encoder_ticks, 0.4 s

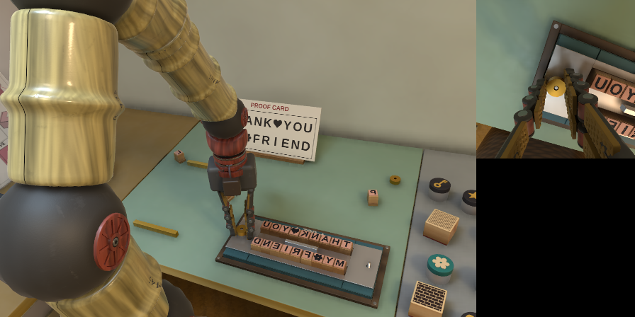R joints 11 -12 34 121 0 37 165, 385 -71 42, 0 0 -100, 6 -100 0, 23. Torso joints 132. Base. Camera -248 -199 675, 81 14 -57, 10 -99 -11
2178,1915,2432,3423,2048,2469,3929,23,132,0,0,2048

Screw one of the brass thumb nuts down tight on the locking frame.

2177,1913,2428,3423,2047,2476,3931,38,132,0,0,2048
